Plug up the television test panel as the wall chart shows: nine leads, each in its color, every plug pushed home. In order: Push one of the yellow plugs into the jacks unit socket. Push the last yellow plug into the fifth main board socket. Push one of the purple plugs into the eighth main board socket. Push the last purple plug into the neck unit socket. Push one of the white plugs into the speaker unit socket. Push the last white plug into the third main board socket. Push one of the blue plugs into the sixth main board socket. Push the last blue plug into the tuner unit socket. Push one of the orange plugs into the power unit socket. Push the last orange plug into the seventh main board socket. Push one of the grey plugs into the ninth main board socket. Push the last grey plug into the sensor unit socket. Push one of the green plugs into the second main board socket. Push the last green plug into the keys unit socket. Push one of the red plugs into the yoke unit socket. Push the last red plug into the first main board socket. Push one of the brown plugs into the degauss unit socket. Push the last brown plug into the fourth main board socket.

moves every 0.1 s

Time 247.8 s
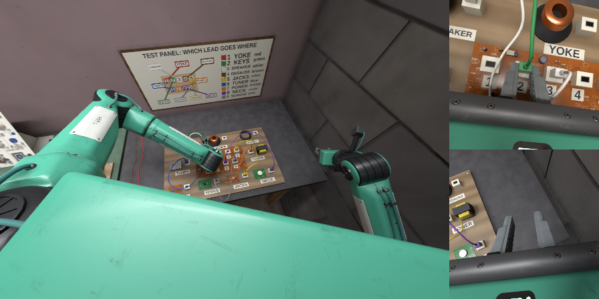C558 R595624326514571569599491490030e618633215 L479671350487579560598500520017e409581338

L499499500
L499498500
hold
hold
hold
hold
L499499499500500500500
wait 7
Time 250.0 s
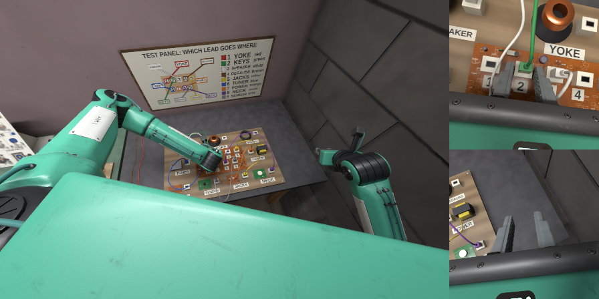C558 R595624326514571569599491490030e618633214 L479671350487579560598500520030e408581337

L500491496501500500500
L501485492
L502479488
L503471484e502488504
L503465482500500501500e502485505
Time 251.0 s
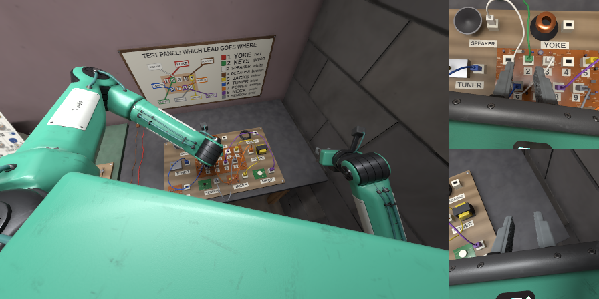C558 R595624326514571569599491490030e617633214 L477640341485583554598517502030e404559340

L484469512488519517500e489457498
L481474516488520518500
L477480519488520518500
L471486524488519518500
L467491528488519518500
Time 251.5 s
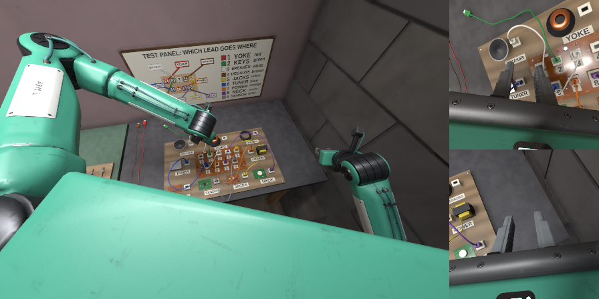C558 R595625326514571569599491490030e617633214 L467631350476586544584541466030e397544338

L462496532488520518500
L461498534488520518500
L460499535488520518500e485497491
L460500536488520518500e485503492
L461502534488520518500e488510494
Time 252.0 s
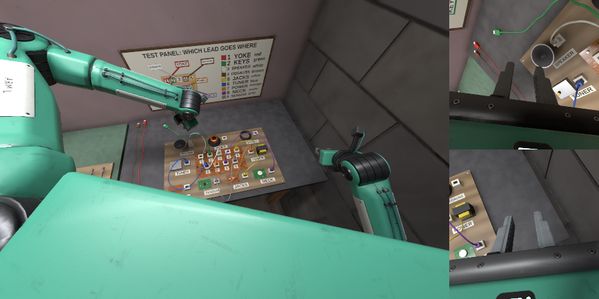C558 R595624326514571569599491490030e618633214 L447630369462585536550552430030e388540332

L463505532489520518500e493510497
L467510529489521519500e498515500
L470515527488521519500e503517503
L474522523488520518500e504523504
L476527521489520518500e507523506
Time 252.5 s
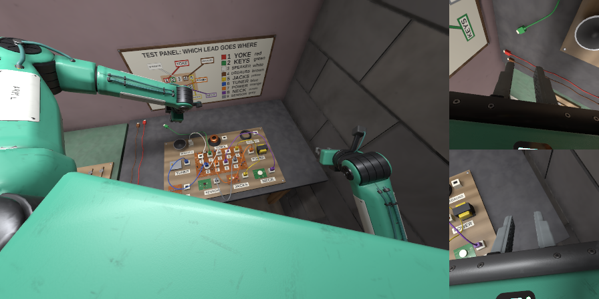C558 R595624326514571569599491490030e618633215 L431636384448578534504542410030e386547332

L477532519489521518500e510527506
L479535519488521518500e513528507
L479538519488520518500e512532505
L481538519489520517500e511533503
L483535516490518516500e511531502
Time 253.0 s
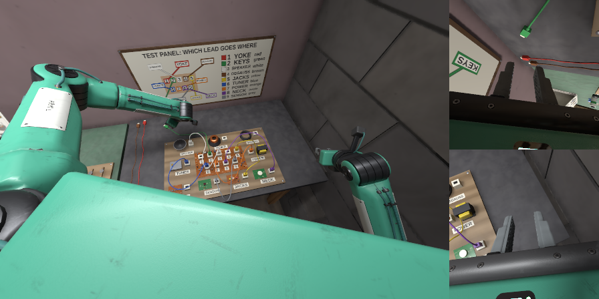C558 R595624325514571569599491490030e618633214 L419655395437567539461516410030e391562334

L486529513492516513500e512524503
L491520509494512509500e509516502
L495512505496508506500e505512500
L498505502
hold
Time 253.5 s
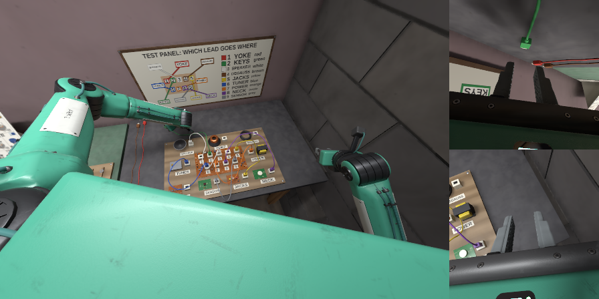C558 R595624325514571569599490490030e618633214 L414665400435561544443500418030e394570334

hold
L500499499
L497503501
L493507503
L488514507500501500500
L484518510
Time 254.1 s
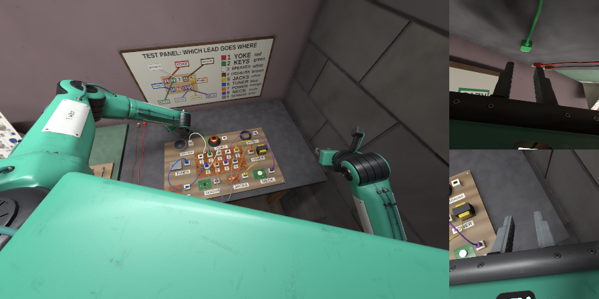C558 R595624325514571569599491490030e618633214 L411669402435561545443500418030e394572334

L484519510500501500500
L488517508
L492513505
L496509502
L499506500
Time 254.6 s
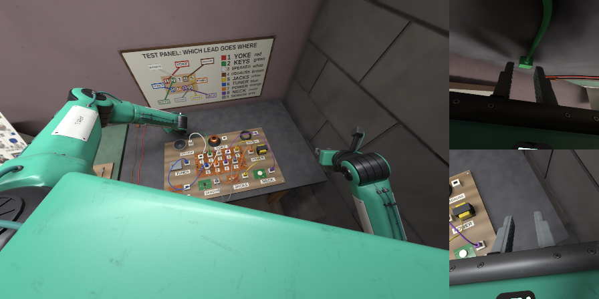C558 R595624325514571569599491490030e618633214 L406677406435561545443500418030e396578333

L500505499
L499503500
L499501500500501500500
L499500499
hold
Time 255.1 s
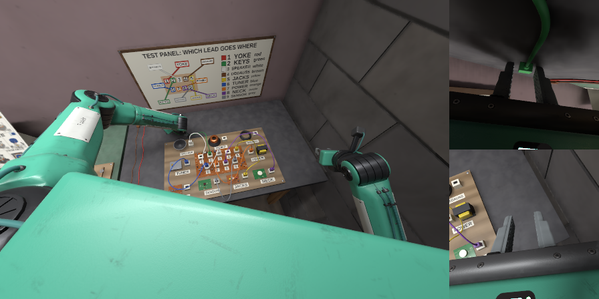C558 R595624325514571569599491490030e618633214 L406679406436561546442500419030e397579333

hold
L500500499500500500470
hold
hold
hold
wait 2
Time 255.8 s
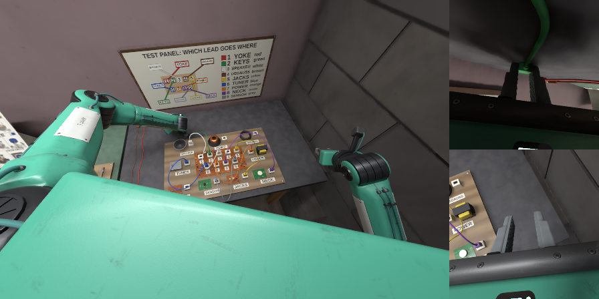C558 R595624325514571569599491490030e618633214 L406679407436561546442500419017e397579333

L499497498
L500493497
L503483495499500499500
L505474493497501497500e488479500
L507464489493503495500
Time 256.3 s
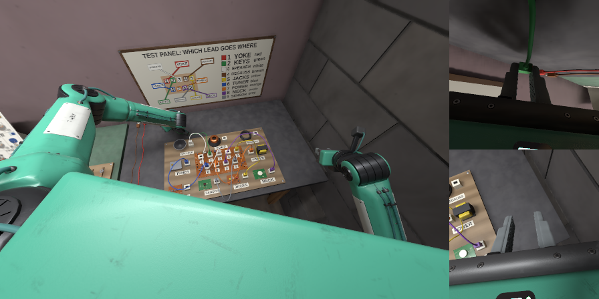C558 R595624325514571569599491490030e618633214 L407671404438565545441499420017e393574333

L509457483489504493500
L511450478485506491500
L513447475483507489500
L516448470482507488500e471465482
L518453465481507488500
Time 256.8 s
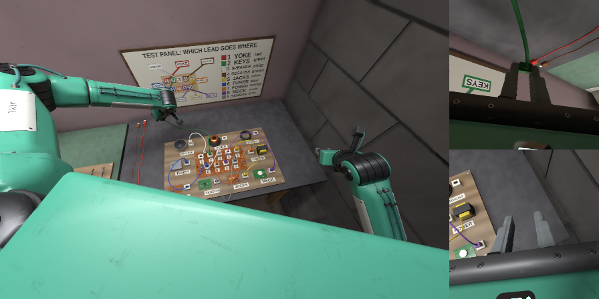C558 R595624325514571569599490490030e618633214 L414646392456585531430490429017e377555325

L521460458481508488500
L523467451481508488500
L526472445481507488500
L528476442481507488500e488491487
L529479440481508488500
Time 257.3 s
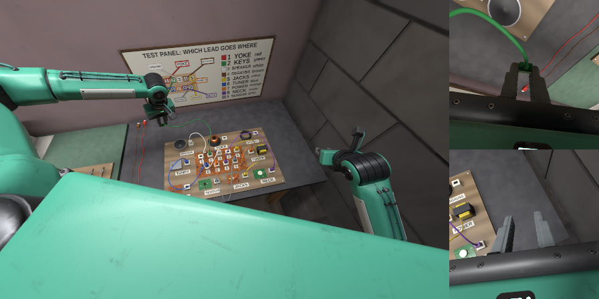C558 R595624326514571569599490490030e618634214 L427630365478598505418485445017e366547315

L529481439481508488500
L529485438480508488500
L529490437480508487500
L529496437480508487500e499504498
L529502438480508487500e501507501
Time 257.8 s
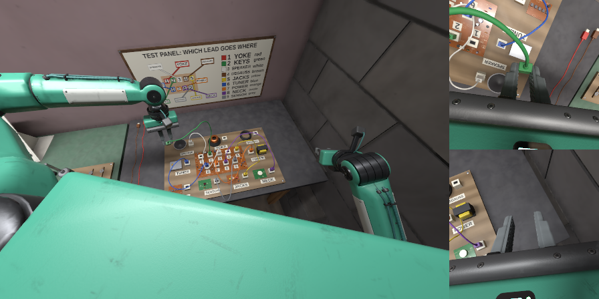C558 R595624326514571569599490490030e618634214 L442626333498596474408488463017e361548310

L528511441479508487500e504512505
L525520445479508487500e506516508
L521528453481508488500
L517533462484506489500
L511535472489504492500
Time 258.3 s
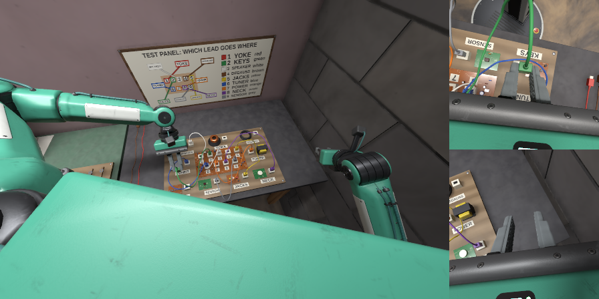C558 R595624326514571569599491490030e618633215 L453638309511582443402498478017e364556314

L506534482493503495500
L503531491
L501530497e510512508
L500529499
L500529499
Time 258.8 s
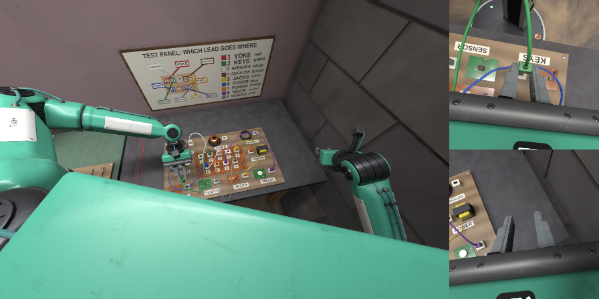C558 R595624326514571569599490490030e618633214 L454655306512579440402500480017e369564318

L500526498
L500521499
L500515500
L500510499
hold
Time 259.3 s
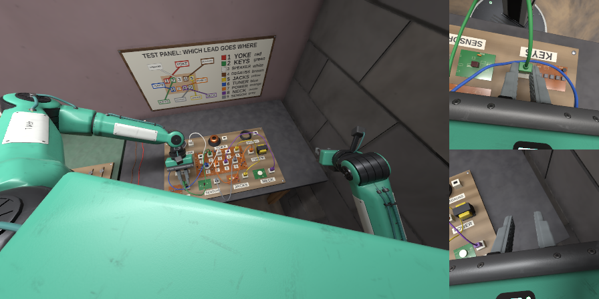C558 R595624326514571569599491490030e618633214 L454664306512579440402500480017e372570319

L500501499
hold
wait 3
L500501499
L500504498
L500505498
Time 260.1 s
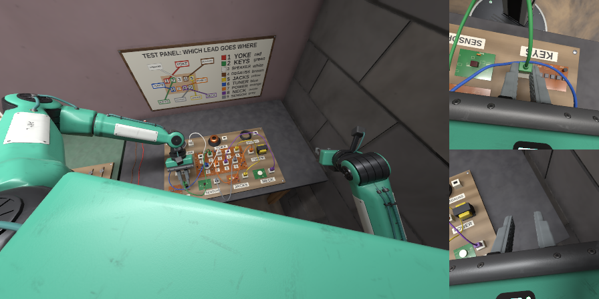C558 R595624326514571569599490490030e618633214 L454665306512579440402500480017e372571319

L500505498
L500505499
L500505499
L500505499e503500503
L500505499
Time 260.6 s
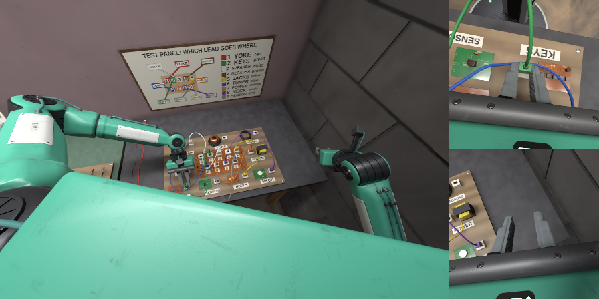C558 R595624326514571569599490490030e618633214 L454668306512579440402500480017e373572320

L500505500
L500505499
L500506499
L500507499
L500508499
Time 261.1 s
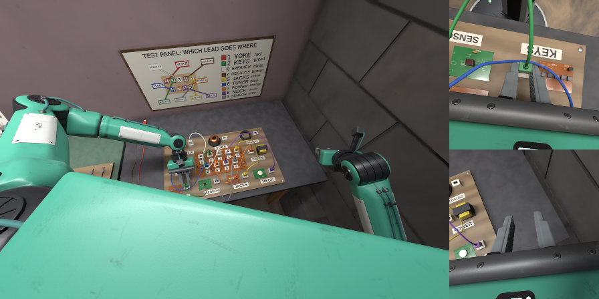C558 R595624326514571569599491490030e618634215 L454670306512578439402500480017e374573321

L500510499
L500509499
L500499499501500500500
hold
hold
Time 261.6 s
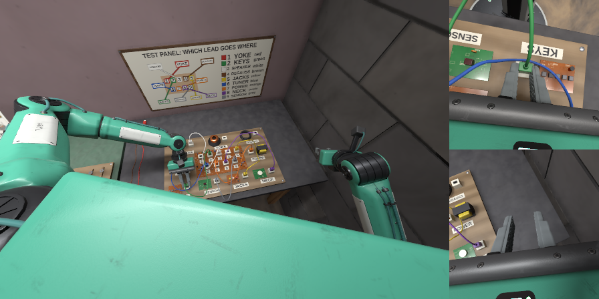C558 R595624326514571569599491490030e618634215 L454671306512579439402500480017e374573320

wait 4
L500498499
hold
hold
hold
L500499499
hold
hold
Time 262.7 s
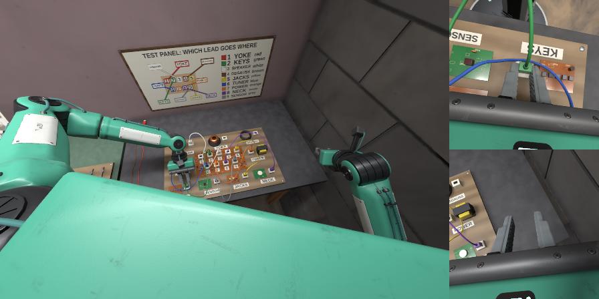C558 R595624326514571569599490490030e618633214 L454671306512579440402500480017e374573320

hold
L500499499500500500513
hold
hold
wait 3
L500498500
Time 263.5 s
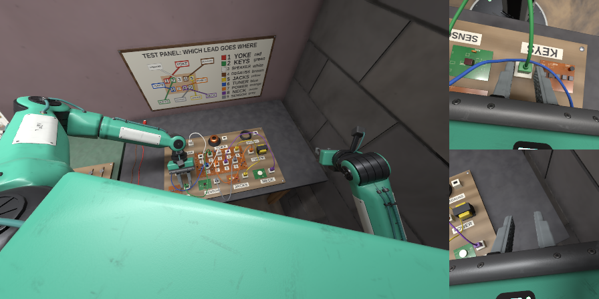C558 R595624326514571569599490490030e618633214 L454671306512579440402500480030e374573320

L499495501
L499490504
L498484508
L497477512
L497469516
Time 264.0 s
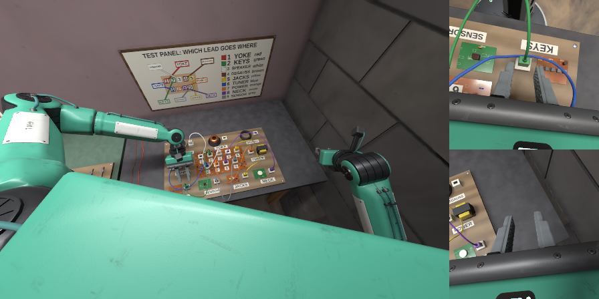C558 R595624326514571569599491490030e618633214 L453663311512579440402500480030e372570319

L496464517500498502500e495482499
L495464517499495504500e495481499
L495469513498492508500e497484500
L494476508497487513500e499487501
L494482503496484517500
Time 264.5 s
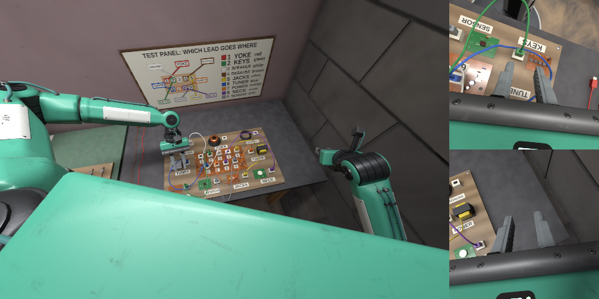C558 R595624326514571569599490490030e618633215 L450646318509579439409482463030e369560318

L494487499496481519500
L494489498496479520500
L494490497496479521500
L493489496495479521500e501490502
L492486496496479521500
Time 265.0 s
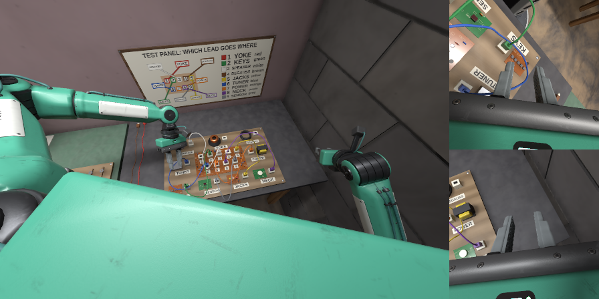C558 R595624326514571569599490490030e618634214 L447642317505577436438452438030e369557318

L491484497496479521500
L490483496496479521500
L489482496495479521500
Re500501502 L489481496495478521500e495488495
L488482496496479521500e496489495
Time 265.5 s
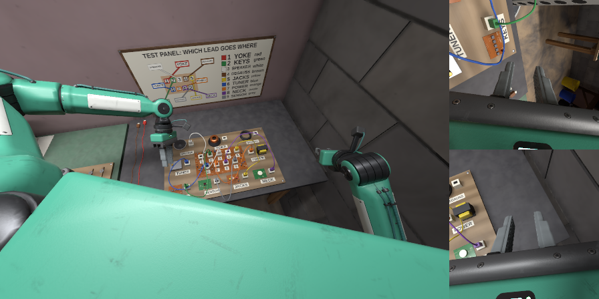C558 R595624326514571569599490490030e618633215 L440632315502572431493431428030e366550315

L488485495496479521500e495491494
L486489494495479521500e493497492
L483495494495479521500e488505488
L478501494496479521500e488507485
L474508492496479521500e488504485
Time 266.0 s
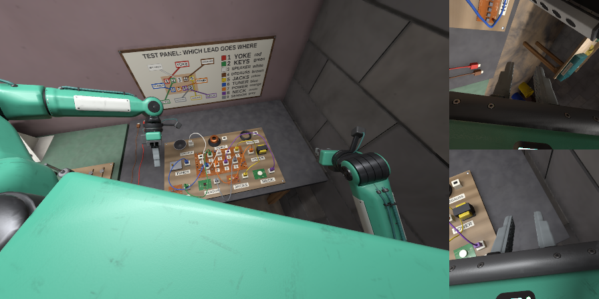C558 R595624326514571569599490490030e618633214 L432630313503568427541432439030e361550310

Re499502503 L471513491496479521500e486509482
L468517490496479521500e485511479
L465520490496479521500
L464522489496479521500e487509479
L464524490496479521500e489510481
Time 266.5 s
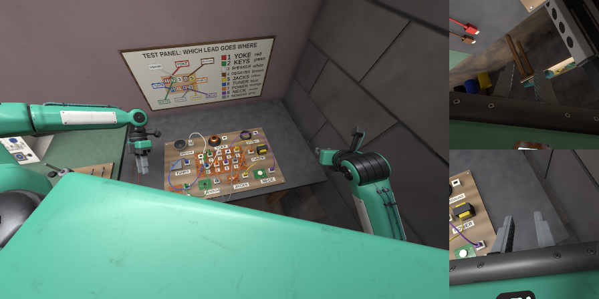C558 R595624326514571569599490490030e618634215 L414640308507564424582453468030e353555299

L466527490496479521500
L467531491496479521500
L469534491496479521500e496510491
L470535491496480520500
L474533492497482518500
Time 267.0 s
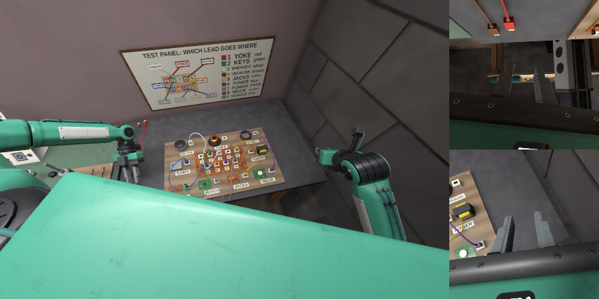C558 R595624326514571569599490490030e618634215 L398658304514561422599486506030e350560293

L479528494498486515500
L486519496499490510500
L492511497499494506500
L497504498500497503500
hold
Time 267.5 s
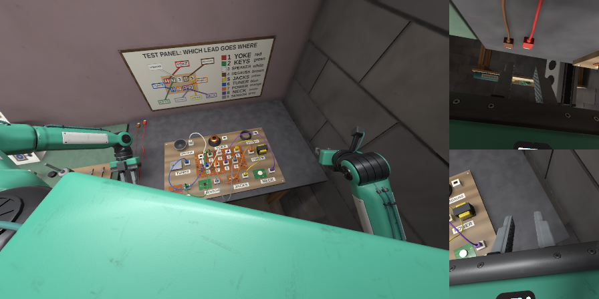C558 R595624326514571569599490490030e618634215 L392666303516561423598500520030e351562293

hold
L501503495
L503507491
L505514486
L506518483
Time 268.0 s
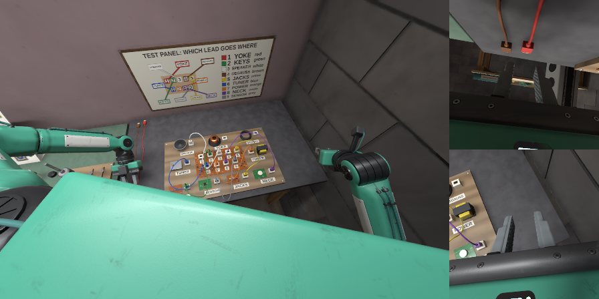C558 R595624326514571569599490490030e618634215 L393670299516562423598500520030e351564293

L505519483500499501500
L505517486
L503513491
L501509495
L501506498
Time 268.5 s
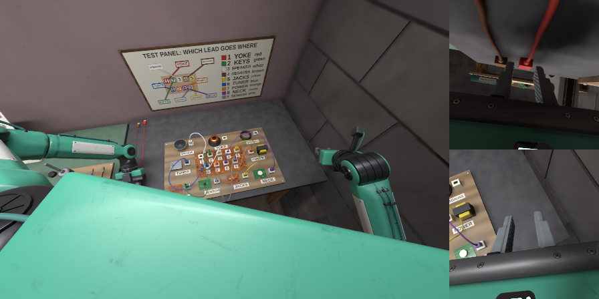C558 R595624326514571569599490490030e618634215 L395678294516561423598500521030e353567295

L501504498e500506498
L501503498e499507496
hold
hold
hold
L500500499500500500470
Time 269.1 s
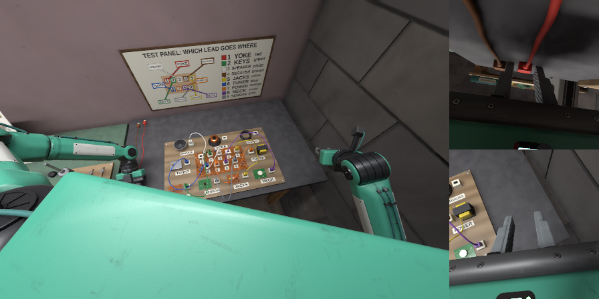C558 R595624326514571569599490490030e618634215 L395679294516561423598500521030e352569295

hold
L500500499
hold
hold
hold
L500497500
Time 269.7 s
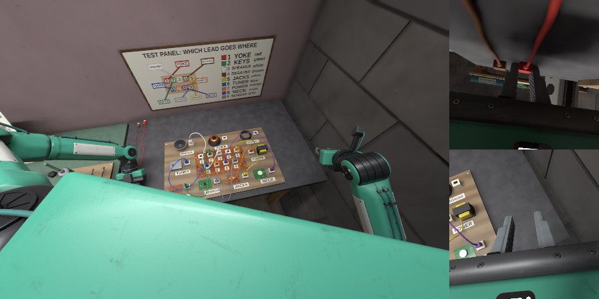C558 R595624326514571569599490490030e618634215 L395679294516561423598500521017e352569295

L500492501501500500500
L502483503502500500500
L504474505504500501500
L509464508507500501500
L513456511510500502500
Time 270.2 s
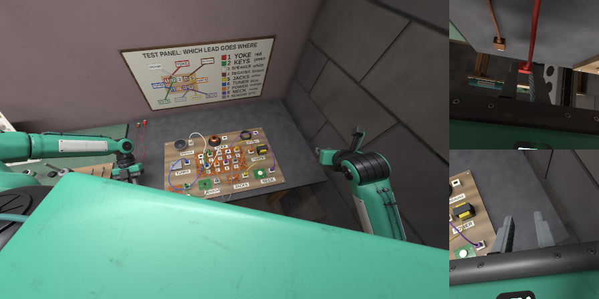C558 R595624326514571569599490490030e618634215 L397666297515568428598500521017e348563288

L517449514513500503500
L521446517516500503500
L525447520517500503500
L530451523518500503500
L535457527518500504500
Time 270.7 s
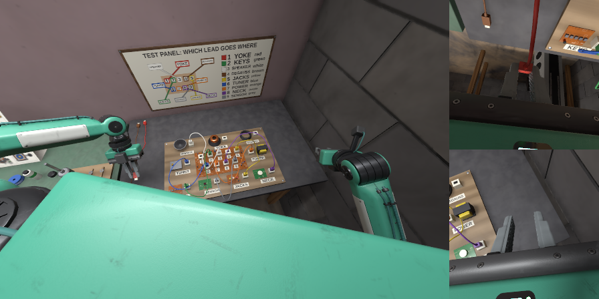C558 R595624326514571569599490490030e618634215 L409640308510587452598500520017e343555275

L541463531518500504500
L545469535517500503500
L548474536517500503500e516497542
L550480537518500503500e523496549
L551485538518500504500e527495553
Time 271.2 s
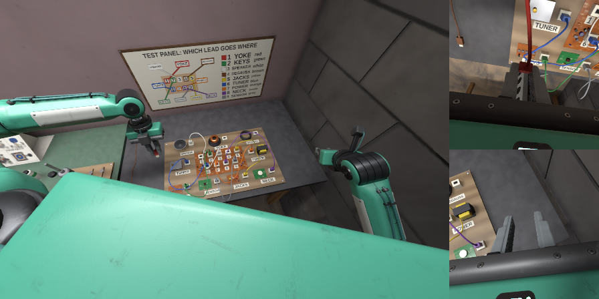C558 R595624326514571569599490490030e618634215 L433626327504598482598500520017e349554292

L552491538517501503500
L553495539517501503500
L553498539518500503500
L553499539518500503500
L553499539517500503500e552499547
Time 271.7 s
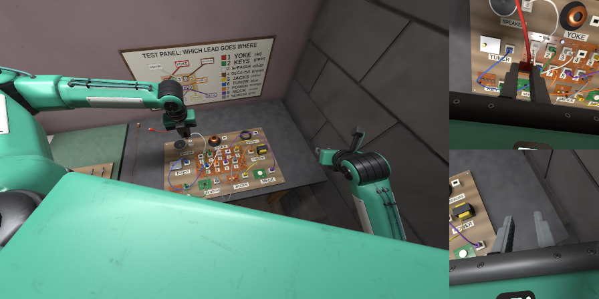C558 R595624326514571569599490490030e618634215 L461624347497599512598500520017e370554319

L553500540517500503500
L552501540518501503500
L551504539518501504500
L547511536518500504500e557507528
L543520534518500504500
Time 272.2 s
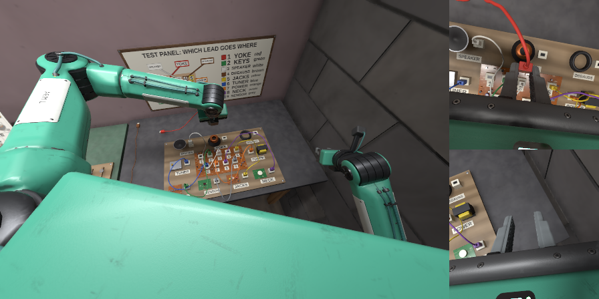C558 R595624325514571569599490490030e617634214 L487627368491591542598500520017e399555338

L536529529518501503500
L528535523516501503500
L519536515512501502500e533523506
L511535509507500501500
L503533504504500501500
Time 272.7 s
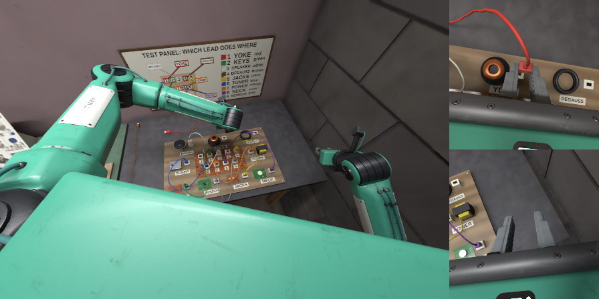C558 R595624325514571569599491490030e617634214 L499644377488580559598500520017e419565343

R499499499 L499532500
L498531499e507516498
L498529499
L499526499
L499522499
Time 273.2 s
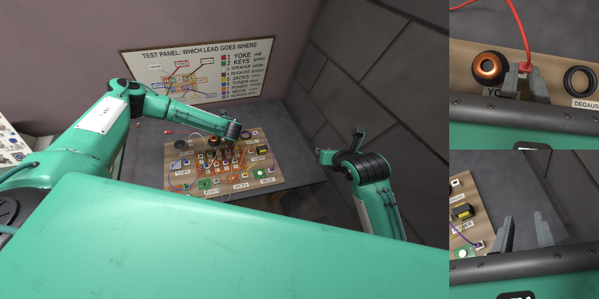C558 R595624325514571569599491490030e617634214 L499660378488579560598500520017e423575342

L498515499
L498510499
L499505499
hold
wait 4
L498499499
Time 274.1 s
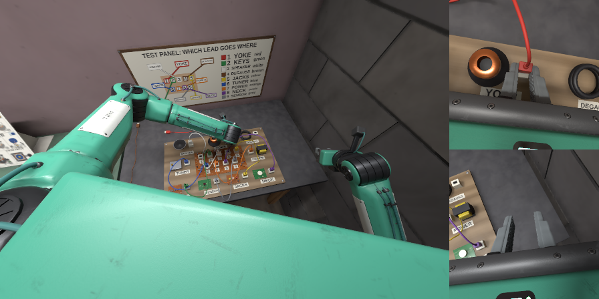C558 R595624325514571569599491490030e617634214 L499664378488579560598500520017e423578342

hold
L498499499
hold
hold
hold
L499501500
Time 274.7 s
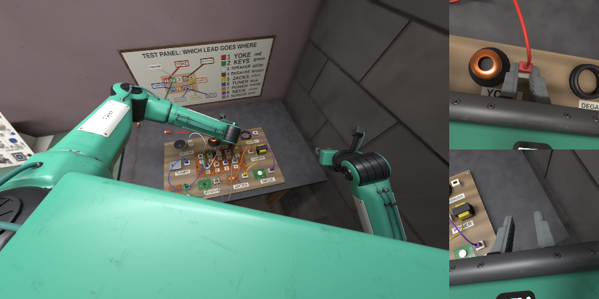C558 R595624325514571569599491490030e617634214 L499664378488579560598500520017e423579341

L499504500
L499505500
L498505500
L499505500
L499505499e503501500
